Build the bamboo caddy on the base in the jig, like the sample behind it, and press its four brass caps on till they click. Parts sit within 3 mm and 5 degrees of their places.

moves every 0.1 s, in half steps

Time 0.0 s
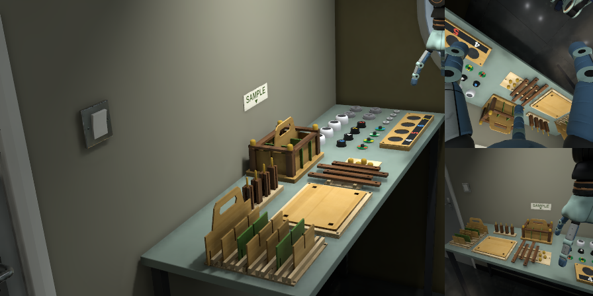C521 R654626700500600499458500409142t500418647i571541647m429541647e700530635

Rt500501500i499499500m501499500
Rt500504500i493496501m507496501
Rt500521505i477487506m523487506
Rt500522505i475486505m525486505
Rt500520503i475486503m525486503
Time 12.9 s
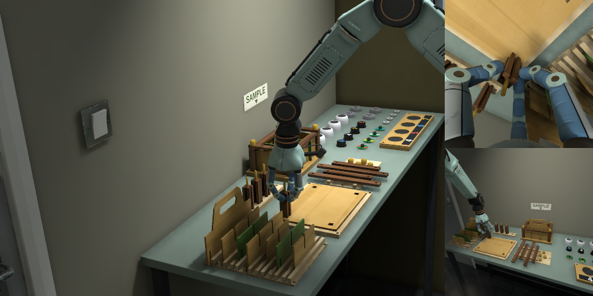C521 R528673614497600507462506408021t500466645i509505645m490506646e591550592

Rt500496501i503502500m497502500
Ri504503501m497502500
Ri504503501m497502500
Ri503502501
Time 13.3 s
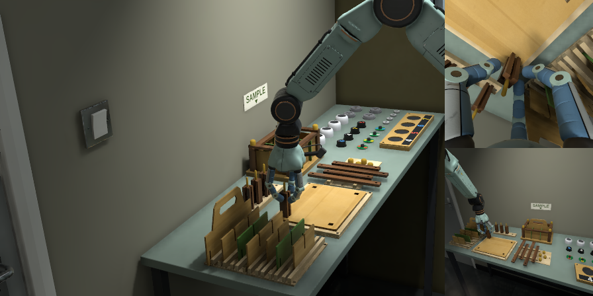C521 R528673614497600507462506408030t500462646i513507646m486508646e591550592

Rm499501501
hold
hold
R500488500
R500472500
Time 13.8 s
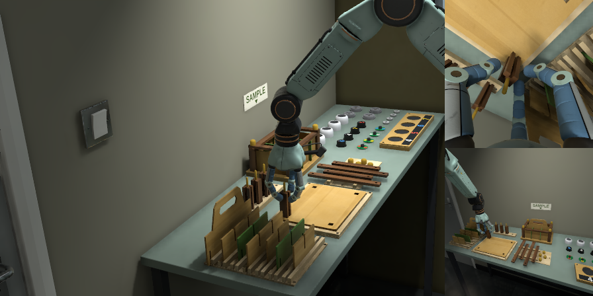C521 R528671614497600507462506408032t500462646i515508646m485509647e591550591

R499446503
R497428508
R491428531497502499500
R484442557496506497500
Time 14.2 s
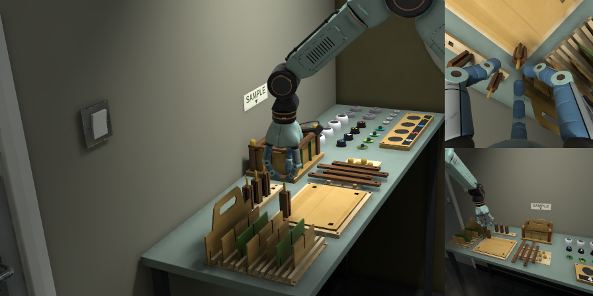C521 R527657619497600506460505408032t500462646i515508646m485509647e597545591

R476468581495508498500
R472498592495510498500
R472510597495510498500
R472514597495510498500
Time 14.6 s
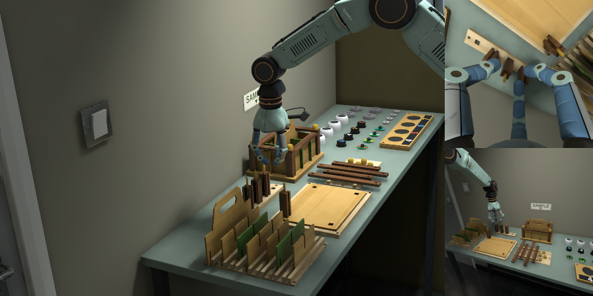C521 R521655639500600502454501411032t500462646i515508646m485509647e592553600

R475522589496508497500
R478532573497508499500
R487532545
R494526519
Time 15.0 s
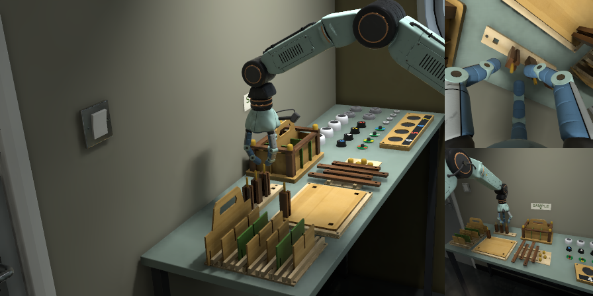C521 R517662652501600499450500414032t500462646i515508646m485509647e585565610

R497516504
hold
hold
hold
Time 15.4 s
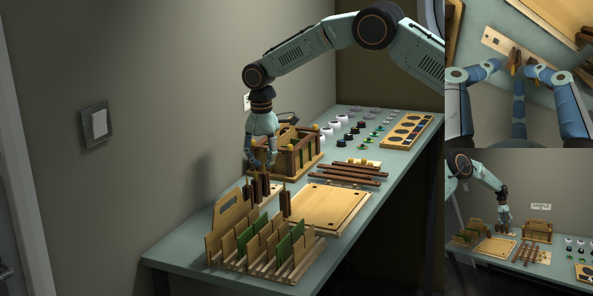C521 R517663652500600500450500413032t500462646i515508646m485509647e585566610

R500512500
R500524500500502500500
R500534500
R500538500
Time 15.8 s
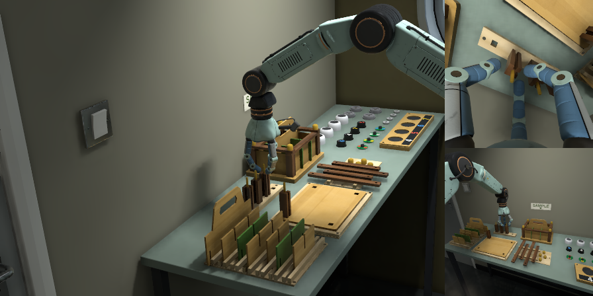C521 R517669652500600500449500414032t500462646i515508646m485509647e584568611

R500536500
R500528500
R500516500
hold
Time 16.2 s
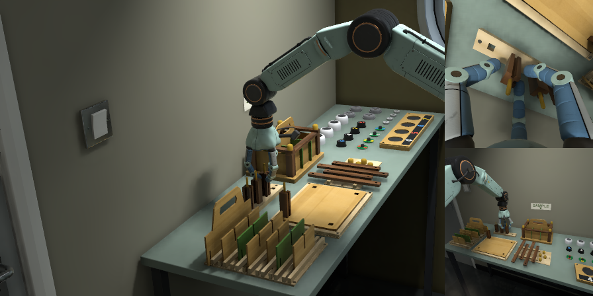C521 R517674652500600500449500414032t500462646i515508646m485509647e582571612

hold
Rt500504500i496498500m505497499
hold
Rt500504500i496498500m505497500
Rt500504500i496498500m504498500
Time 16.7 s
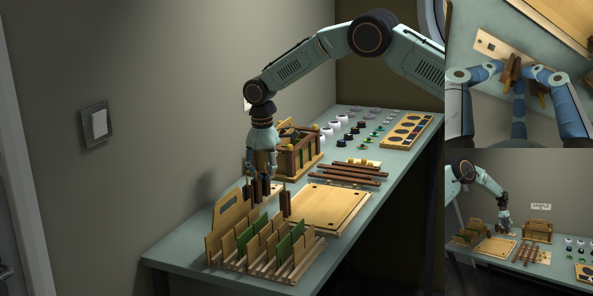C521 R517674652500600500449500414023t500466646i511507646m490506646e582570612

Rt500504500i496498500m504498500
Rt500504500i496498500m504497500
Rt500504500i496497500m504497500
R500498500t500501500i499499500
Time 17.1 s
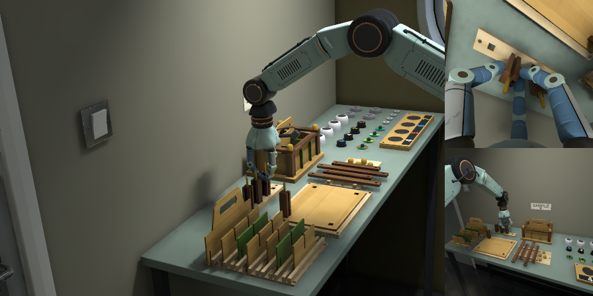C521 R517674652500600500449500414016t500470647i508505647m493505647e582570612

R500488500t500504499i495497497m505497497
R500474500t500508497i490494493m509494493
R500448500t500511496i488493491m512492491
R505430502t500507498i492496495m508495495
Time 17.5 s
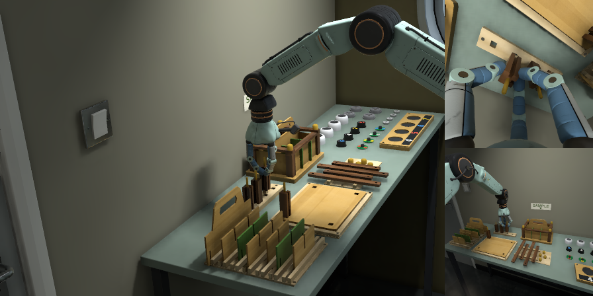C521 R517668652500600500449500414013t500471646i507504646m494503646e584568611

R530436505i493496496m507496495
R555458508
R580482512499500498500
R594502514
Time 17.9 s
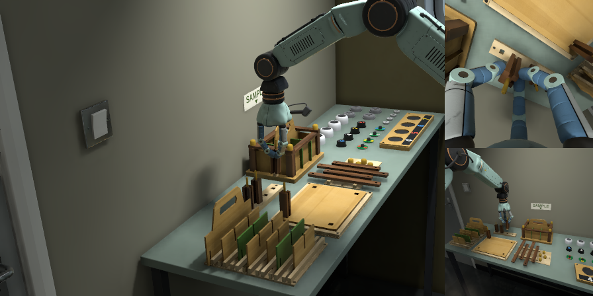C521 R528658654500600500449500414014t500470646i507504646m494504646e592557609

R598510514
R597514514t500508497i492495495m508495495
R584526512t500509497i490494494m510494494
R563538509t500508497i492495495m508495495
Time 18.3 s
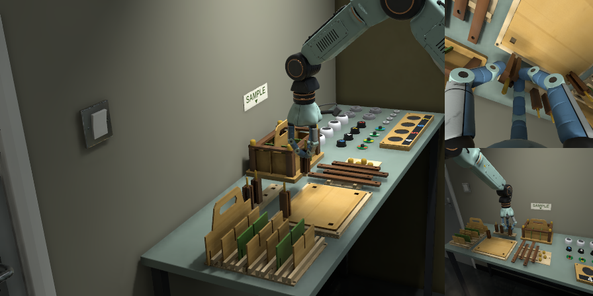C521 R548662657500600500449500414013t500471646i507504646m494504646e602549610

R534538505t500506498i493496496m507495496
R513530503
R501518502
hold
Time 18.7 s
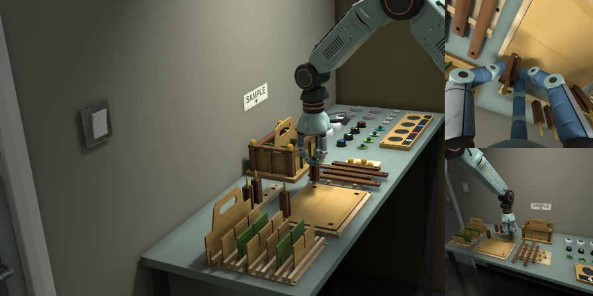C521 R553668658501600500449500414014t500471646i507504646m494504646e602550612

R499500498
hold
hold
hold
R500502500502498499500
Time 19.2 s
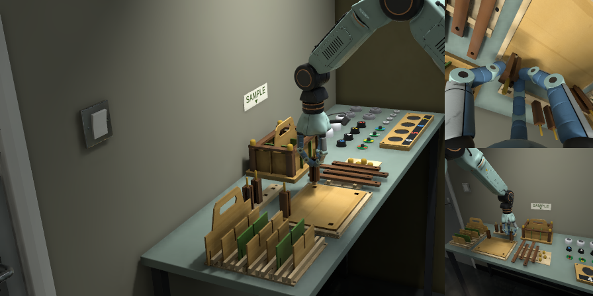C521 R553668657501600500449500414014t500471646i507504646m494504646e602550611

R500506496508496498500
R499510494513494498500
R499510494513494498500
R500510496
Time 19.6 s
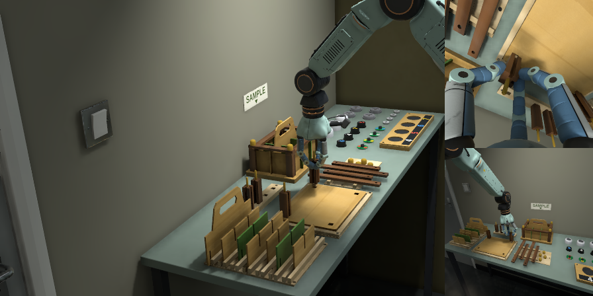C521 R553670657502600507453507412014t500471646i507504646m494504646e601550609

R499510498
R498512501
R500512500
R500512500
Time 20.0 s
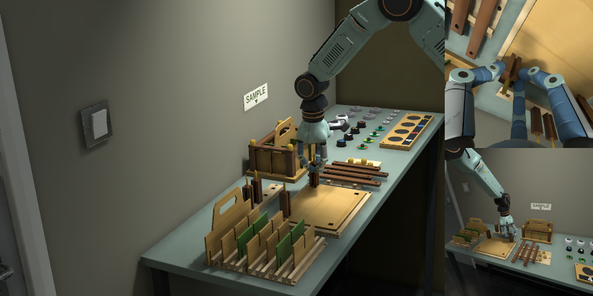C521 R552672656502600508453508412014t500471646i507504646m494504646e600551610

hold
R500502500
hold
hold
Rt500494500i503502500m497502500
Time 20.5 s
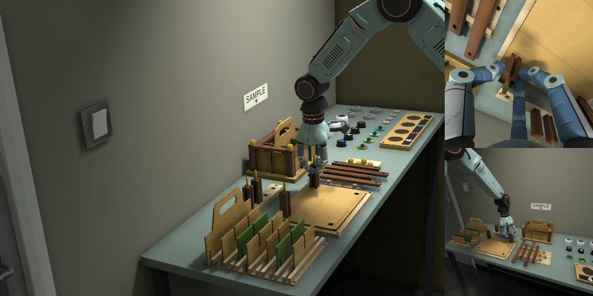C521 R552673656502600508453508412014t500471646i507504646m494504646e600551610

hold
Rt500494500
Rt500495500i503502500m497502500
Rt500498500i503501500m497501500
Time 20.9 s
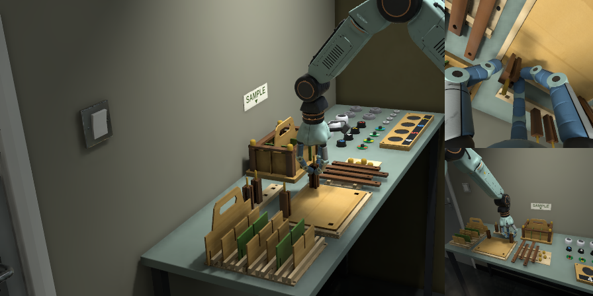C521 R553673656502600508453508412023t500463646i510506646m491506646e600551610

Ri503501500m497501500
Ri504502500m496502500
Ri503502501m496502501
hold
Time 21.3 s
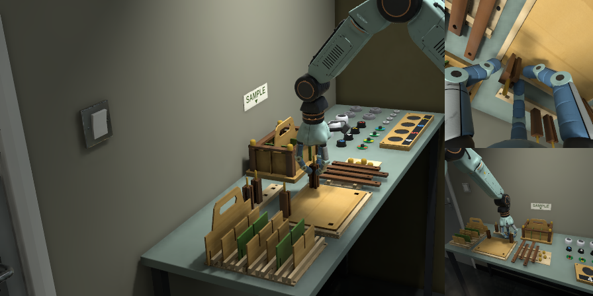C521 R553673656502600508453508412030t500463646i514508646m487508646e600551610

hold
R500486500i501500500
R500466500
R498438501
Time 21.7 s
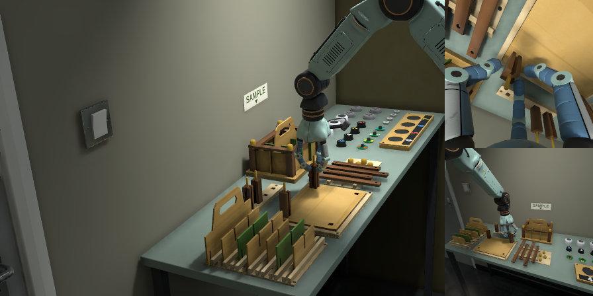C521 R552670656502600508453508412031t500463646i515509646m485508647e601550609

R490418498
R462424486498502501500
R431444474496502500500
R408474468494502501500
